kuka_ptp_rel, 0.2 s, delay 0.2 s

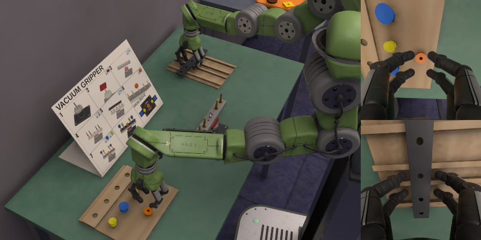R joints 29 35 25 21 151 96 -42, 564 -469 25, 0 0 -100, -96 29 0, 48, tips 18 -32 147, 18 32 146, -18 32 146, -18 -32 147. L joints 13 -16 80 28 37 -112 12, 501 290 81, 0 0 -100, -98 20 0, 21, tips 18 19 147, 18 -19 147, -18 -19 146, -18 19 146. Torso joints 795. Base. Camera 227 949 1130, 18 -68 -71, -97 -26 0

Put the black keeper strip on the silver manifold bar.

R: PTP_REL {A1 0.00, A2 0.37, A3 -0.52, A4 -0.12, A5 0.14, A6 -0.35, A7 0.14}
R: GRIP(33.6)
R: SET_thumb({thumb_x 0.0, thumb_y 9.0, thumb_z 0.3})
R: SET_index({index_x 0.0, index_y -9.1, index_z 0.1})
R: SET_middle({middle_x 0.0, middle_y -9.7, middle_z 0.1})
R: SET_ring({ring_x 0.0, ring_y 9.1, ring_z 0.1})
L: PTP_REL {A1 -0.01, A2 0.05, A3 -0.03, A4 -0.03, A5 -0.01, A6 0.01, A7 0.00}
L: GRIP(21.8)
